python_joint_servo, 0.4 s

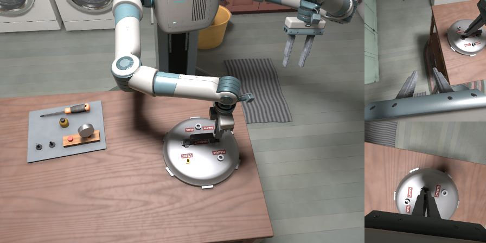R joints 90 13 -81 77 -92 98 -20, 674 -14 99, 0 0 -100, 100 -10 0, 9. L joints 83 58 -45 127 -86 110 57, 516 311 244, 34 -11 -93, -16 -99 5, 52. Torso joints 572. Base. Camera 1210 -301 1109, -52 14 -85, 22 97 3
right.servo_j([1.579, 0.220, -1.417, 1.344, -1.604, 1.718, -0.353])
right.gripper.move(0.009)
left.servo_j([1.442, 1.017, -0.777, 2.208, -1.504, 1.921, 0.987])
left.gripper.move(0.052)
torso.move(0.572)
base.move(0.000, 0.000, 0.000)

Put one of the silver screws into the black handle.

right.servo_j([1.543, 0.225, -1.436, 1.354, -1.631, 1.684, -0.352])
right.gripper.move(0.000)
